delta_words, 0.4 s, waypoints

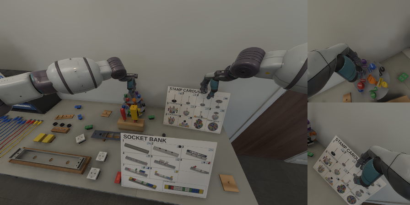R 317 371 492, 0 100 -1, -8 1 100, 35, tips 21 30 153, 34 86 155, 9 86 155. L -162 443 615, -1 100 -1, -9 -1 -100, 20, tips 23 -39 153, 34 -77 154, 9 -81 154. Base. Head 0 42. Camera 1459, 0 67 74, 100 0 0

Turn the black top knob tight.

R down 1 away 1 tipaway 0 open 1t500500500i500500500m500500500 L left 4 away 2 cw 33 tipright 1 close 15t499492498i499503499m500503500 B500500500
